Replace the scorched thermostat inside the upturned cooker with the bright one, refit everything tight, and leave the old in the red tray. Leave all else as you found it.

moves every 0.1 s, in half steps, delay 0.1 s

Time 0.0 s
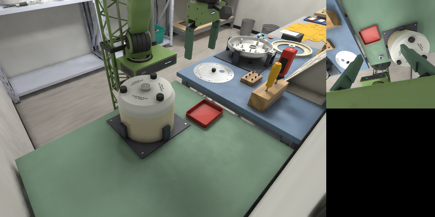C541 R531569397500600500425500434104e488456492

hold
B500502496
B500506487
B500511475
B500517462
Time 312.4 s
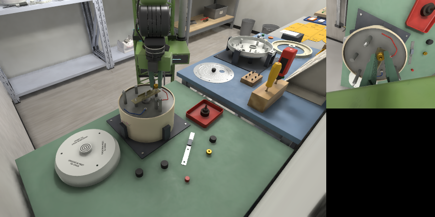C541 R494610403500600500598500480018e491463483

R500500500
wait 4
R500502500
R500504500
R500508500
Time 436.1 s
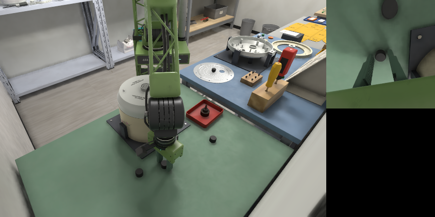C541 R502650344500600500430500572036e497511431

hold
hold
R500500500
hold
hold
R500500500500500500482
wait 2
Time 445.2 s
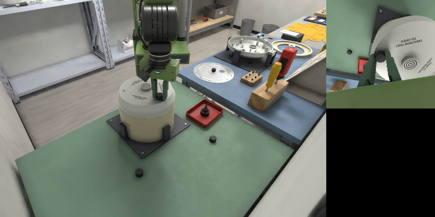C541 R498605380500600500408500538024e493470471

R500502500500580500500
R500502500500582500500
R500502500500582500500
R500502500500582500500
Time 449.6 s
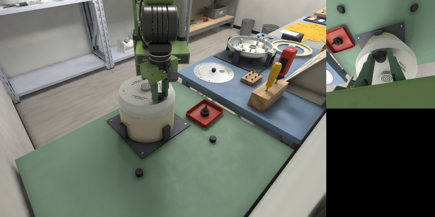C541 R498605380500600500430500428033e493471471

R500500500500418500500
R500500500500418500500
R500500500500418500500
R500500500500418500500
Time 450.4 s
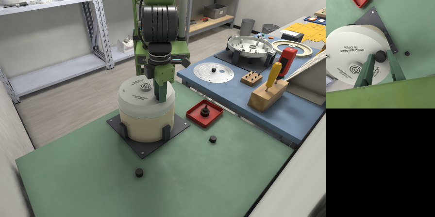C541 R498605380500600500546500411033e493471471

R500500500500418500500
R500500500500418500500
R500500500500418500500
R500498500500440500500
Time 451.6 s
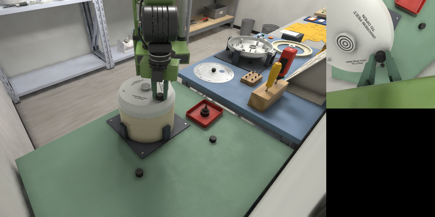C541 R498605380500600500598500481024e494471471

R500500500500522500500
R500500500500554500490
R500500500500576500500
R500500500500582500500
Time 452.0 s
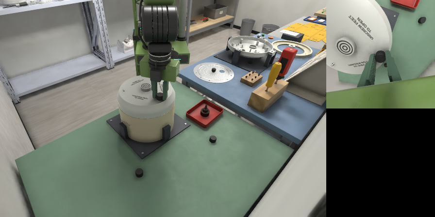C541 R498605380500600500593500463024e493470471

R500500500500580500500
R500500500500580500500
R500500500500582500500
R500500500500582500500
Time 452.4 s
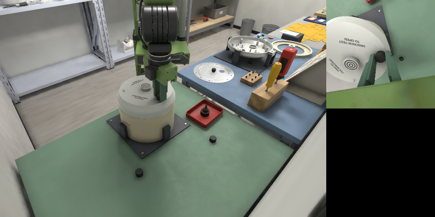C541 R498605380500600500554500416024e493470471

R500500500500580500500
R500500500500580500500
R500500500500582500500
R500500500500582500500
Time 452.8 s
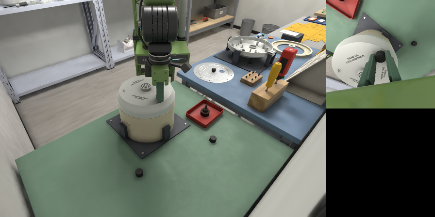C541 R498605380500600500496500400024e493471471

R500500500500582500500
R500500500500582500500
R500500500500580500500
R500500500500580500500
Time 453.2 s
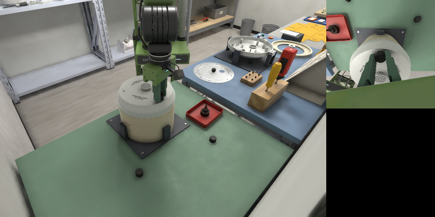C541 R498605380500600500438500422024e493471471

R500500500500582500500
R500500500500582500500
R500500500500580500500
R500500500500580500500
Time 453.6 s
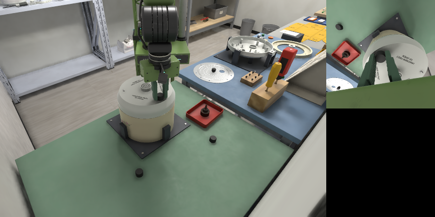C541 R498605380500600500404500472024e493471471

R500500500500582500500
R500500500500582500500
R500500500500582500500
R500500500500582500500
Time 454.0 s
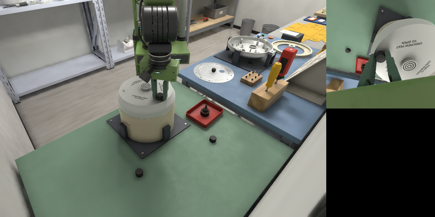C541 R498605380500600500405500533024e493471471

R500500500500580500500
R500500500500580500500
R500500500500582500500
R500500500500582500500
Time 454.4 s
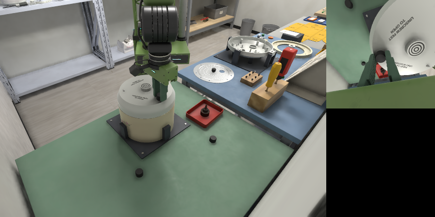C541 R498605380500600500442500581024e493471471

R500500500500580500500
R500500500500580500500
R500500500500582500500
R500500500500582500500
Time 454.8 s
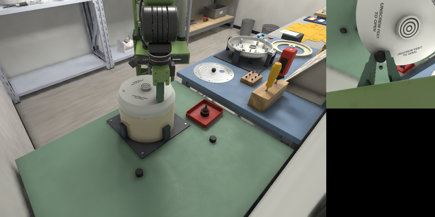C541 R498605380500600500499500600024e493471471

R500500500500582500500
R500500500500582500500
R500500500500580500500
R500500500500580500500
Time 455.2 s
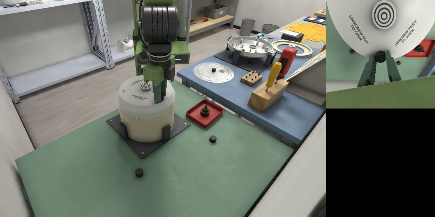C541 R498605380500600500558500582024e493471471

R500500500500582500500
R500500500500574500500
R500500500500544500500
hold
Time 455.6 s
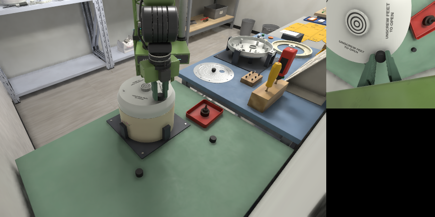C541 R498605380500600500594500535024e493471471

hold
R500500500500498500510
R500500500500488500509
R500500500500474500500
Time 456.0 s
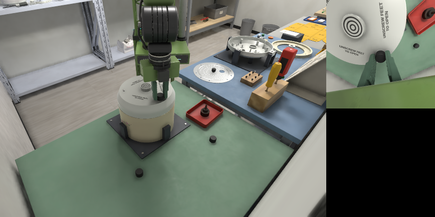C541 R498605380500600500596500530024e493471471

R500500500500450500500
R500500500500428500500
R500500500500420500500
R500500500500418500500
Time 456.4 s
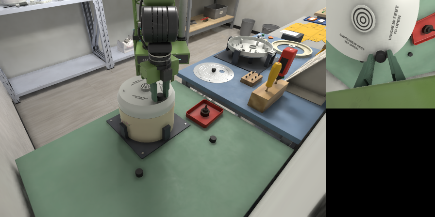C541 R498605380500600500579500561033e493471471

R500500500500418500500
R500500500500418500500
R500500500500418500500
R500500500500418500500
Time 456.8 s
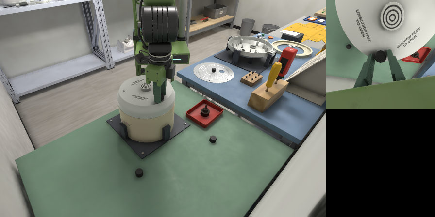C541 R498605380500600500528500596033e494471471

R500500500500418500500
R500500500500418500500
R500500500500418500500
R500500500500418500500
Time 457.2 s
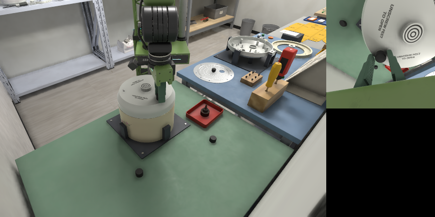C541 R498605380500600500467500594033e494471471

R500500500500418500500
R500500500500418500500
R500500500500418500500
R500500500500418500500
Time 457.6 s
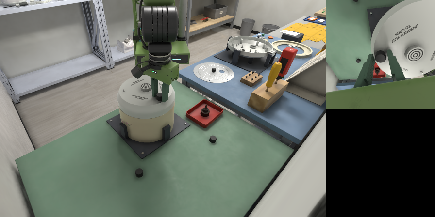C541 R498605380500600500418500557033e493470471

R500500500500418500500
R500500500500418500500
R500500500500418500500
R500500500500418500500
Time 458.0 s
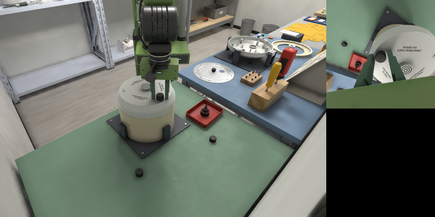C541 R498605380500600500400500498033e493470471

R500500500500418500500
R500500500500418500500
R500500500500418500500
R500500500500418502500
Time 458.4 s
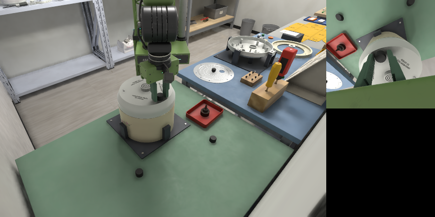C541 R498605380500600500420500440033e493471471

R500500500500418502500
R500500500500418500500
R500500500500418500500
R500500500500418500500
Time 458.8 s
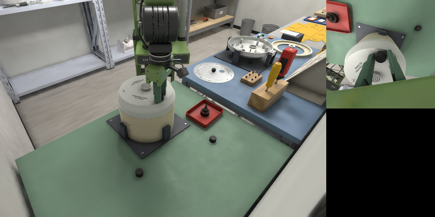C541 R498605380500600500470500404033e494471471

R500500500500418500500
R500500500500418500500
R500500500500418500500
R500500500500418500500
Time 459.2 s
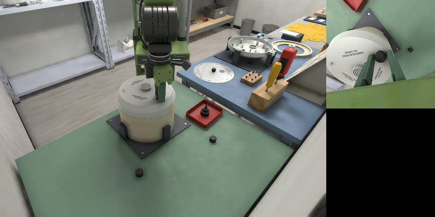C541 R498605380500600500532500405033e494471471

R500500500500418500500
R500500500500418500500
R500500500500418500500
R500500500500418500500
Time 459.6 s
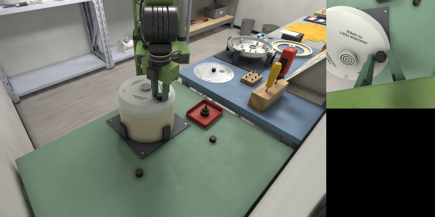C541 R498605380500600500581500442033e494471471

R500500500500440500500
R500500500500474500500
hold
hold
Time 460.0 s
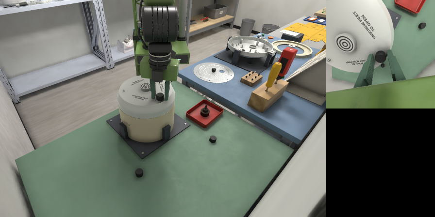C541 R498605380500600500598500481033e494471471

R500500500500500500485
hold
hold
hold
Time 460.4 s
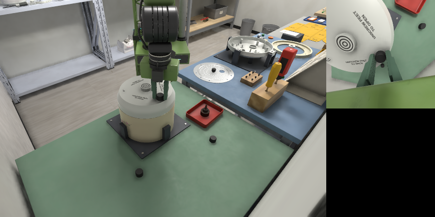C541 R498605380500600500598500481025e494471471

hold
hold
R500500500500508500490
R500500500500538500500
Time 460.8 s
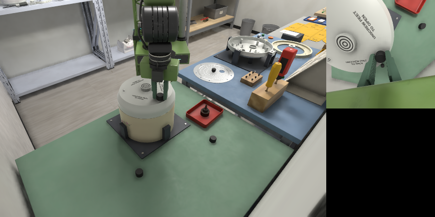C541 R498605380500600500598500481024e494471471

R500500500500568500500
R500500500500580500500
R500500500500580500500
R500500500500580500500
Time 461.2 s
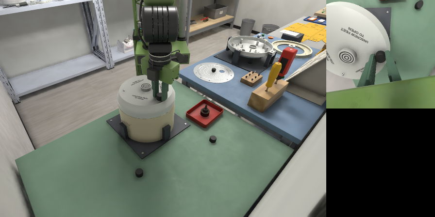C541 R498605380500600500577500436024e494471471

R500500500500582500500
R500500500500582500500
R500500500500580500500
R500500500500580500500
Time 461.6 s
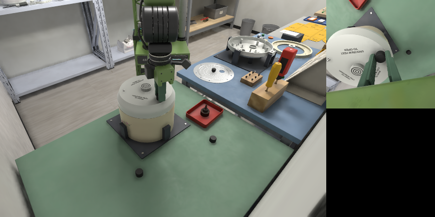C541 R498605380500600500526500403024e494471471

R500500500500582500500
R500500500500582500500
R500500500500582500500
R500500500500582500500
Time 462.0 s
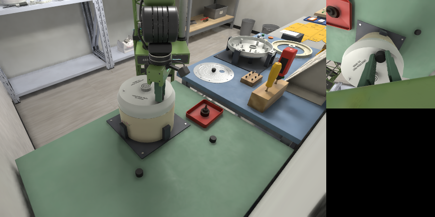C541 R498605380500600500465500406024e494471471

R500500500500580500500
R500500500500580500500
R500500500500582500500
R500500500500582500500
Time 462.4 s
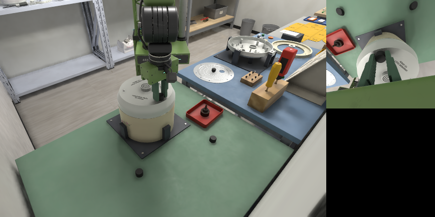C541 R498605380500600500417500444024e494471471

R500500500500580500500
R500500500500580500500
R500500500500582500500
R500500500500582500500
